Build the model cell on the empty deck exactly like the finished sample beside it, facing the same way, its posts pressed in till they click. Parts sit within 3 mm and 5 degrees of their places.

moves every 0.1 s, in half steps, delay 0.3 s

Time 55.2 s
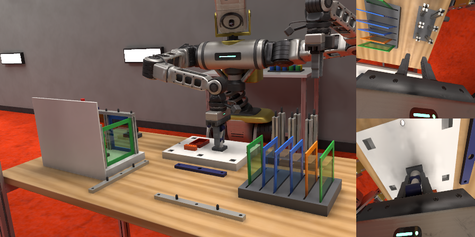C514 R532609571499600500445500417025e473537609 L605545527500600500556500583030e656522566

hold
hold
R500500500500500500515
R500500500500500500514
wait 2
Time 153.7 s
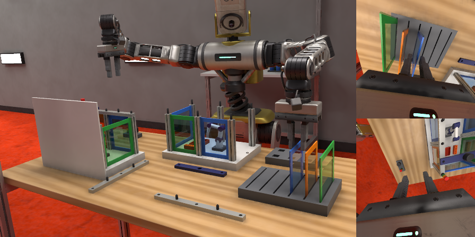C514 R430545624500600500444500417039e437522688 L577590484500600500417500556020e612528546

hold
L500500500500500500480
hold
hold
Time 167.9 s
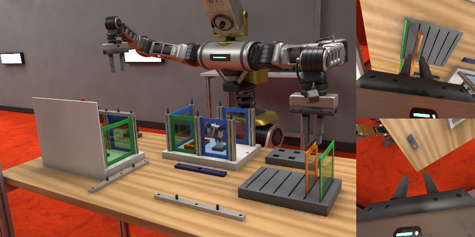C514 R426545672500600500419500441039e455522730 L585584479500600500417500556020e622529540

L500522500
hold
hold
L500498500500500500480
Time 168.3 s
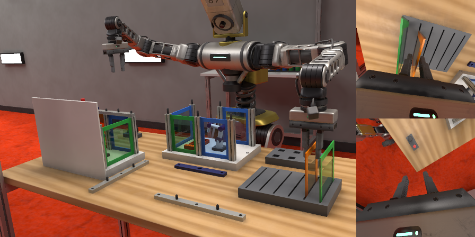C514 R426545672500600500419500441039e455522730 L585593479500600500417500556020e622531540

hold
hold
hold
hold
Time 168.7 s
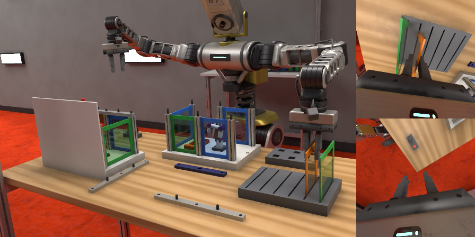C514 R426545672500600500419500441039e455522730 L585593479500600500417500556002e622531540

hold
L500478500
L500456500
L496440507500502500500
L490430518500506500500
L480428542500516500500
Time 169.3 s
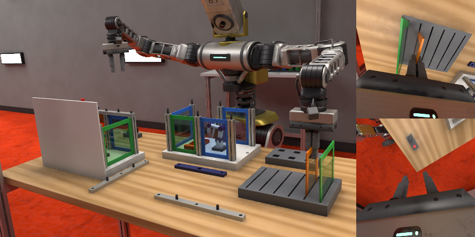C514 R426545672500600500419500441039e455522730 L585589478500600500417500556002e622530540

L467434567500524500500
L459438585500530500500
L455442592502534501500
L453442596503534499500
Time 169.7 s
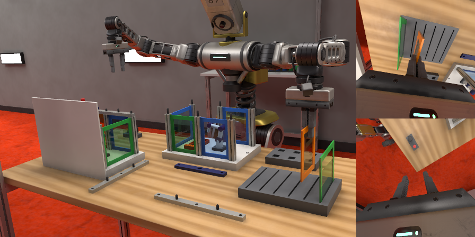C514 R426545672500600500419500441039e455522730 L582574485500600500422500563002e626528543

L453442596503534499500
L453442596502534501500e496480501
L451442596502534501500
L451442596502534501500
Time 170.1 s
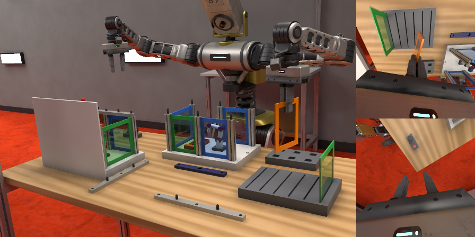C514 R426545672500600500419500441039e455522730 L571561505500600499440501580002e628528544

L451444597503536499500
L450446599503536499500
L450452601502536501500
L448466605502538501500
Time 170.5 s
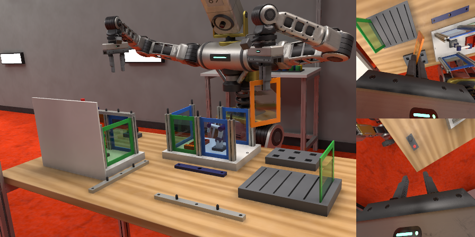C514 R426545672500600500419500441039e455522730 L561548526500600499463501593002e624521542

L446478606502538501500e447450495
L445486608503538499500e442446498
L445488610503540499500
L444490612502540501500
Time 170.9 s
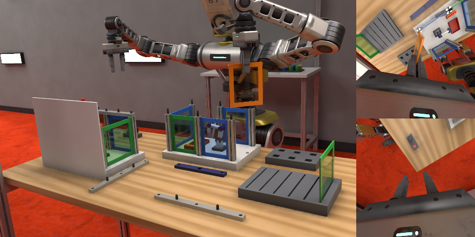C514 R426545672500600500419500441039e455522730 L550539548500600499490501600002e614512540

L444492612502540501500
L446492613504540501500e411450521
L446492611504538499500e408450529
L450494601502536501500e409458533
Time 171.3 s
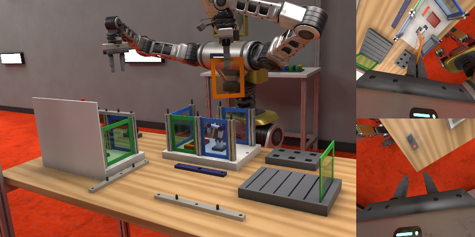C514 R426545672500600500419500441039e455522730 L538536572501600498520502598002e596501541

L456502589502532501500e418472532
L467516569504524501500e437486525
L476530547503516499500
L487538525503508499500
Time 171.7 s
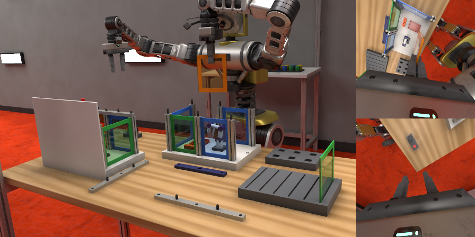C514 R426545672500600500419500441039e455522730 L527535594500600498546501589002e577491548

L495540509502504501500
L499524502
L500508500
hold
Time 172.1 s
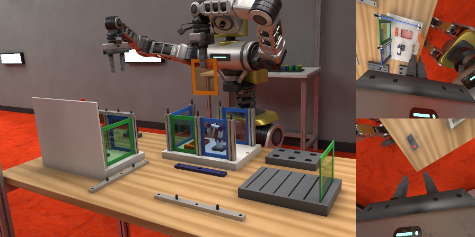C514 R426545672500600500419500441039e455522730 L522542603501600499555500583002e570492549

hold
hold
L500502500500498500500
L501506498
L501508498
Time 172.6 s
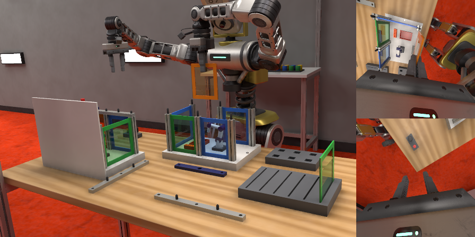C514 R426545672500600500419500441039e455522730 L522544603500600500556500583002e570493549

L500510500
L500512500
L502512501
L500510500
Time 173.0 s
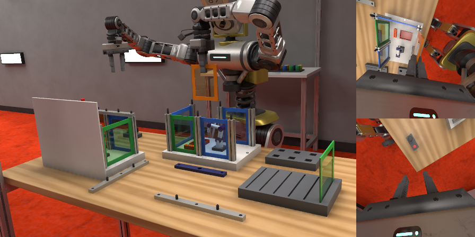C514 R426545672500600500419500441039e455522730 L522546603500600500555500584002e570493549

L500510500
L500510500
L500510500
L500510500
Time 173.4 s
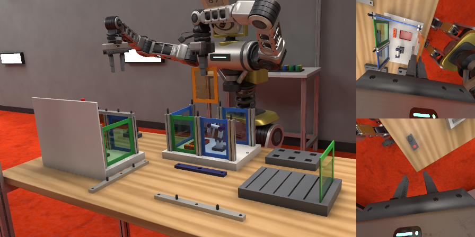C514 R426545672500600500419500441039e455522730 L523548603500600500555500583002e569494548

L500512500
L500512500
L500510500
L500508500
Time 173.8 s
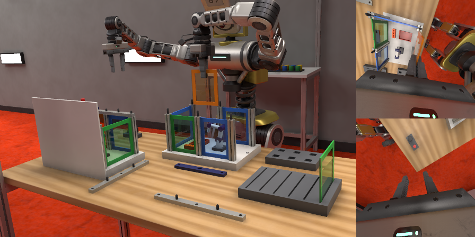C514 R426545672500600500419500441039e455522730 L523551603500600500555500583002e569495548

hold
hold
L500502500
L500518500
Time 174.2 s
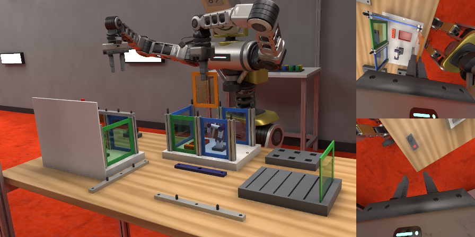C514 R426545672500600500419500441039e455522730 L523553603500600500555500583002e568496547

L500540500e494508498
L500556500
L498564499
L500570500
L500570500
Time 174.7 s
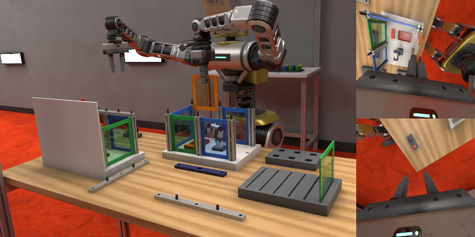C514 R426545672500600500419500441039e455522730 L523559603500600500555500583002e567498547

L500568500
L500564500
L500550500
L500536500
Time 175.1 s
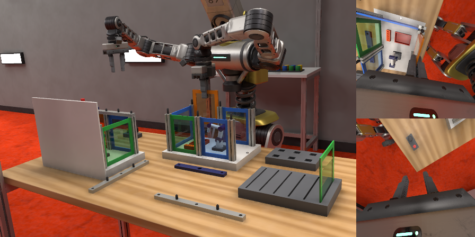C514 R426545672500600500419500441039e455522730 L522574603500600500555500583002e562505545

L500528500
L500524500e494504500
L500512500
hold
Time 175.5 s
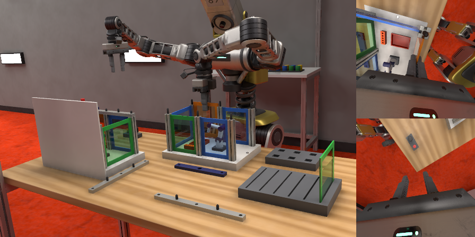C514 R426545672500600500419500441039e455522730 L523585603500600500555500583002e559510545

hold
L501502498500500500515
L500502500500500500514
L500502500
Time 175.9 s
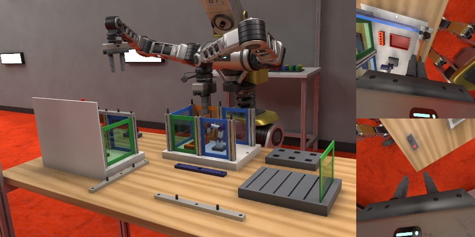C514 R426545672500600500419500441039e455522730 L523587603500600500555500583002e559510545

hold
L500496500
L500478500
L499456497
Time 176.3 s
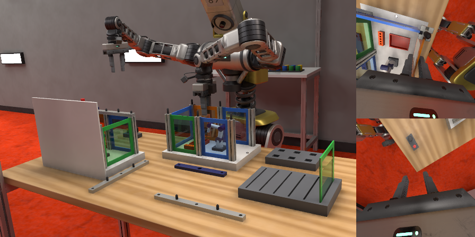C514 R426545672500600500419500441039e455522730 L523587603500600500555500583016e559510545

L501436496500498500500
L504426493500496500500
L511440478500492500500
L518460464500488500504
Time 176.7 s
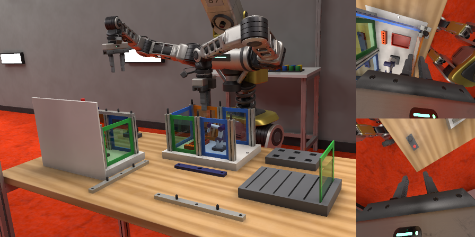C514 R426545672500600500419500441039e455522730 L523578602500600500555500584016e562506545

L525476458501486498500
L525484456500486500500
L523490455500484500500e557504487
L524496453498484499500
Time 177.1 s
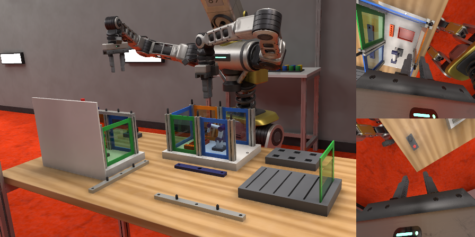C514 R426545672500600500419500441039e455522730 L526568596500600500548500588020e574503542

L529500444498482499500
L535500432500476500500
L545500414500470500500
L554502402498466499500
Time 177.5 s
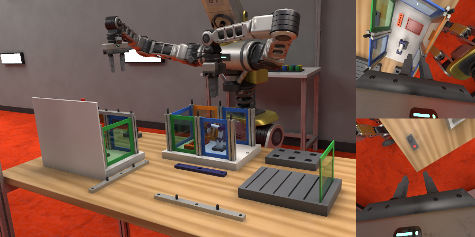C514 R426545672500600500419500441039e455522730 L532567585500600500536500593020e587506539

L556502396499464497500
L555502392500464500500e597546518
L557502392500464500500
L557500392498464499500
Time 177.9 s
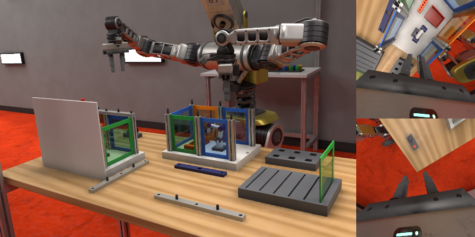C514 R426545672500600500419500441039e455522730 L543567564500600500512500599020e611516538

L557500392499464497500
L557502392499462497500
L555502392498462499500
L555500392498464499500
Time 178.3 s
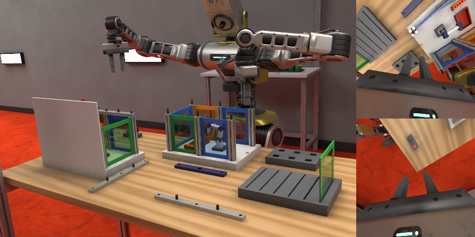C514 R426545672500600500419500441039e455522730 L556567541500600501484499599020e627526543

L555500392498464499500
L555502392498464499500
L555502392498464499500
L555500392496462499500
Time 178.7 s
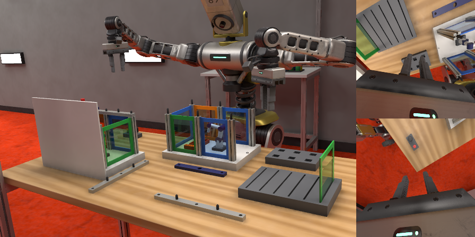C514 R426545672500600500419500441039e455522730 L569568517500600501457499590020e633531546

L555500392496462499500
L553500391498464499500e467474485
L548502400498468499500
L542504413496472499500
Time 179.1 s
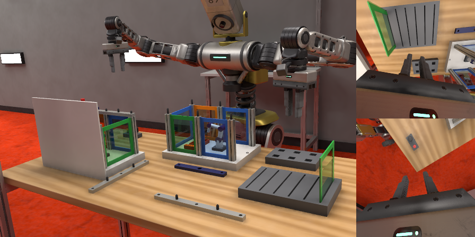C514 R426545672500600500419500441039e455522730 L582568494500600501433499574020e630530545

L532520435498478499500
L520532454498484499500
L509540473
L501538490
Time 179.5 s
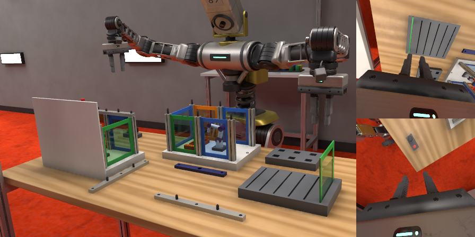C514 R426545672500600500419500441039e455522730 L592571476499600501419499558020e622525541

L499524497
hold
hold
hold
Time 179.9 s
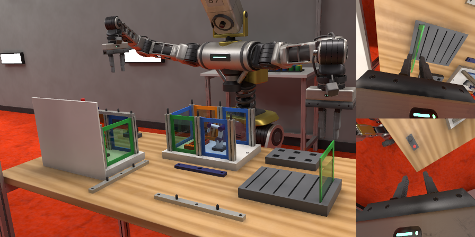C514 R426545672500600500419500441039e455522730 L593578473500600501417500556020e620526540

hold
L500516500
L500536500
L502548501
L502550501
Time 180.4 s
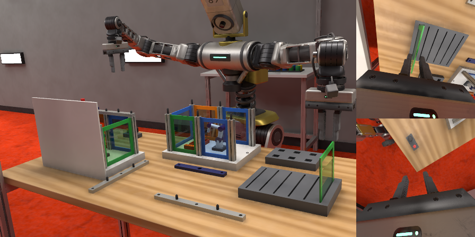C514 R426545672500600500419500441039e455522730 L593579473500600500417500556020e620527540

L500544500
L500536500
L500522500
hold
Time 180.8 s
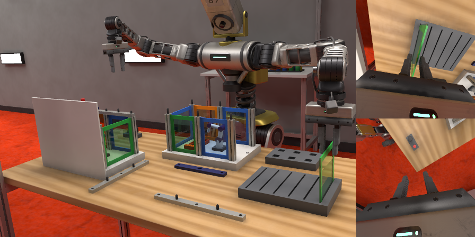C514 R426545672500600500419500441039e455522730 L594590473500600500417500556020e620530540

hold
L500498500500500500480
hold
hold
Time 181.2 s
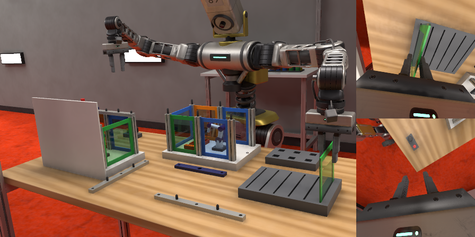C514 R426545672500600500419500441039e455522730 L594593473500600500417500556020e620530539

L498500499
hold
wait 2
L500478500
L499452502
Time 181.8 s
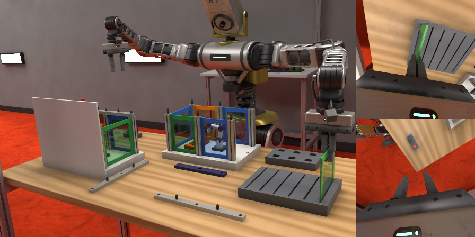C514 R426545672500600500419500441039e455522730 L593593473500600500417500556002e620530539

L496436511
L490430524500500500500
L474432553
L461436580
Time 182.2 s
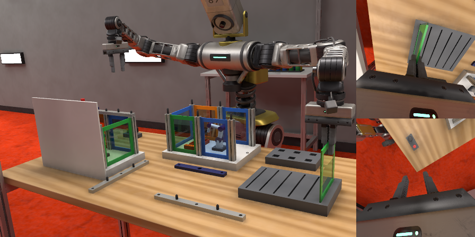C514 R426545672500600500419500441039e455522730 L593584474500600500417500556002e621529540

L453442596
L451446602
L451446604
L448446605
